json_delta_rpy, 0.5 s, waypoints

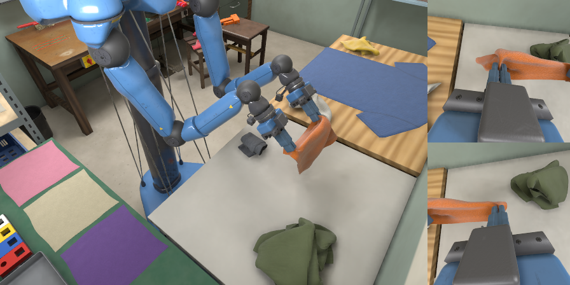R 585 7 382, 73 4 -68, 5 -100 0, 4. L 592 196 379, 79 -13 -60, -17 -98 -1, 7. Base. Camera 780 -615 1047, -44 53 -72, 79 61 -3

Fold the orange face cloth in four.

{"right": {"position": {"x": -12.1, "y": 13.8, "z": 52.2}, "rotation": {"roll": 0.4, "pitch": -4.4, "yaw": -0.5}, "grip": 0.00}, "left": {"position": {"x": -18.3, "y": 14.2, "z": 52.7}, "rotation": {"roll": -0.8, "pitch": -4.2, "yaw": 3.7}, "grip": 0.06}}
